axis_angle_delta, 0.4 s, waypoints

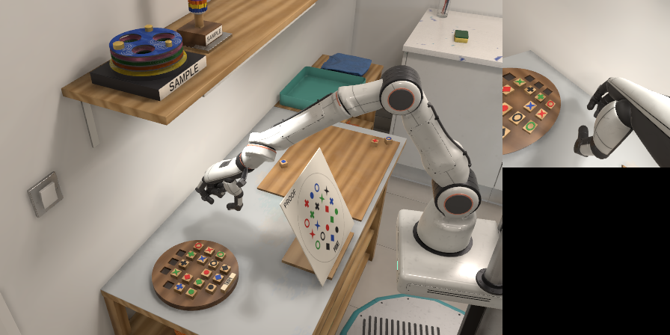R 749 7 899, 2 0 -100, 98 -20 2, 27, tips 23 33 155, 23 100 157, 9 62 105, -14 57 94, -31 56 84. Base. Camera 368 1173 1971, 18 -78 -60, -98 -22 -2

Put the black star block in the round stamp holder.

position: -8.0 -11.5 4.2; rotation: -0.06 0.26 0.96 2.4; gripper: 2.7; thumb: 0.0 0.0 0.0; index: 0.0 0.0 0.0; middle: 0.0 0.0 0.0; ring: -0.1 0.0 -0.1; little: 0.0 0.0 0.0
base: 0.0 0.0 0.0
